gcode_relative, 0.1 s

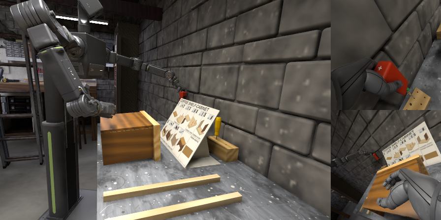R 283 -278 248, -47 85 -22, 88 45 -13, 30, tips 12 18 104, 18 61 105, 3 61 106, -10 62 102, -23 63 92. L 648 381 242, 6 -10 -99, -100 1 -6, 29, tips 36 -19 102, 16 -66 105, 4 -57 103, -9 -36 47, -18 -35 42. Base. Camera 605 -1073 406, -6 98 -19, 100 7 5

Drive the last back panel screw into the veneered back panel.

T2 G91 G1 X-12.4 Y-14.2 Z4.1 A0.1 B0.0 C-4.2 S14.4
